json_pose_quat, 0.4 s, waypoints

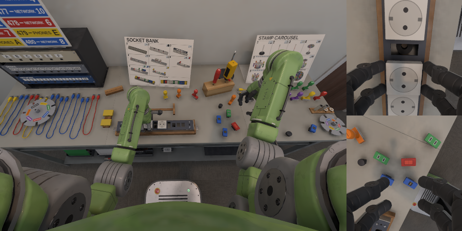R 463 -360 221, 0 0 -100, -92 -40 0, 38, tips 18 -27 146, 18 27 146, -18 27 147, -18 -27 146. L 458 133 64, 0 0 -100, -100 0 0, 49, tips 19 32 146, 18 -33 146, -18 -33 146, -18 31 146. Base. Camera 99 -2 795, 49 -1 -87, -2 -100 0
{"right": {"position": [0.463, -0.360, 0.221], "rotation": [0.001, -0.837, 0.548, 0.000], "gripper": 0.038, "thumb": [0.018, -0.027, 0.146], "index": [0.018, 0.027, 0.146], "middle": [-0.018, 0.027, 0.147], "ring": [-0.018, -0.027, 0.146]}, "left": {"position": [0.458, 0.133, 0.064], "rotation": [0.001, 0.709, -0.706, 0.002], "gripper": 0.049, "thumb": [0.019, 0.032, 0.146], "index": [0.018, -0.033, 0.146], "middle": [-0.018, -0.033, 0.146], "ring": [-0.018, 0.031, 0.146]}, "base": [0.000, 0.000, 0.000]}

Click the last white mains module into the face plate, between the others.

{"right": {"gripper": 0.039, "middle": [-0.018, 0.028, 0.147]}, "left": {"position": [0.458, 0.133, 0.063], "rotation": [0.002, 0.704, -0.710, 0.002], "gripper": 0.059, "thumb": [0.019, 0.037, 0.146], "index": [0.018, -0.038, 0.146], "middle": [-0.018, -0.038, 0.146], "ring": [-0.018, 0.038, 0.146]}}
